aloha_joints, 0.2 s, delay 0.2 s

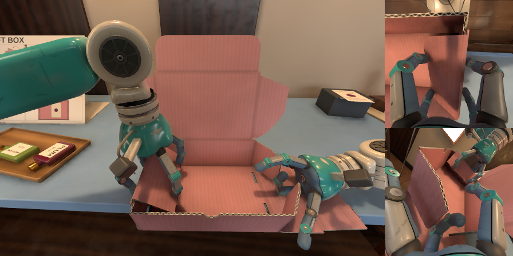R joints 23 43 -45 85 131 -56 -9, 381 -129 867, -5 97 -24, 100 5 -1, 126, tips 0 -102 103, 48 0 123, 0 98 106, 17 0 79. L joints 48 25 -56 104 56 -98 29, 385 73 888, 1 -8 -100, -71 70 -7, 86, tips 0 46 123, 55 0 121, 0 -53 122, -47 0 123. Torso joints 511. Base. Head 2 31. Camera 163 1 1128, 85 2 -52, 3 -100 0
[0.843, 0.445, -0.970, 1.807, 0.977, -1.706, 0.498, 0.68, 0.000, 0.046, 0.123, 0.055, 0.000, 0.121, 0.000, -0.053, 0.122, -0.047, 0.000, 0.123, 0.394, 0.749, -0.793, 1.480, 2.291, -0.985, -0.163, 1.00, 0.000, -0.102, 0.103, 0.048, 0.000, 0.123, 0.000, 0.098, 0.106, 0.017, 0.000, 0.079, 0.511, 0.000, 0.000, 0.000, 0.026, 0.549]

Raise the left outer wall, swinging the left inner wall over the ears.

[0.866, 0.415, -1.000, 1.777, 0.963, -1.755, 0.519, 0.58, 0.000, 0.046, 0.123, 0.036, 0.000, 0.126, 0.000, -0.039, 0.124, -0.047, 0.000, 0.124, 0.387, 0.737, -0.789, 1.452, 2.300, -1.002, -0.183, 1.00, 0.000, -0.102, 0.102, 0.048, 0.000, 0.123, 0.000, 0.099, 0.106, 0.011, 0.000, 0.085, 0.510, 0.000, 0.000, 0.000, 0.029, 0.547]
